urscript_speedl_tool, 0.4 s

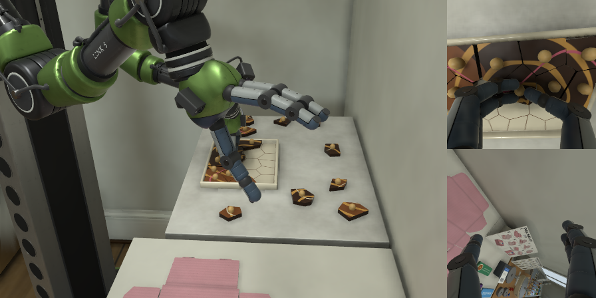R 53 270 483, 69 53 -49, 44 -85 -30, 126, tips 0 -75 146, 12 74 147, -12 74 147. L 0 669 1204, 2 100 -3, 28 2 96, 7, tips 0 13 129, 12 -12 131, -12 -11 131. Base. Camera 687, -2 47 88, 100 4 0

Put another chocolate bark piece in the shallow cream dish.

speedl(in_tool([0.000, 0.000, 0.000, 0.00, 0.00, 0.00]), a=5) # right
rq_move(0) # right
set_thumb([0.000, 0.000, 0.000]) # right
set_index([0.000, 0.000, 0.000]) # right
set_middle([0.000, 0.000, 0.000]) # right
speedl(in_tool([-0.011, -0.007, -0.062, 0.00, 0.00, 0.00]), a=5) # left
rq_move(227) # left
set_thumb([0.000, 0.009, 0.001]) # left
set_index([0.000, -0.009, 0.001]) # left
set_middle([0.000, -0.009, 0.001]) # left
set_base([0.000, 0.000, 0.000])
